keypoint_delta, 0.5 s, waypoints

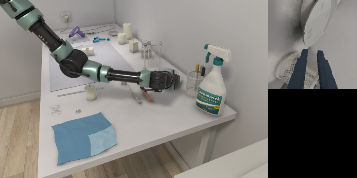R 180 437 771, 45 44 78, -1 -87 50, 19. Camera 508, -2 53 85, 100 3 0

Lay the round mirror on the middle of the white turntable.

R494466559489550448495578454
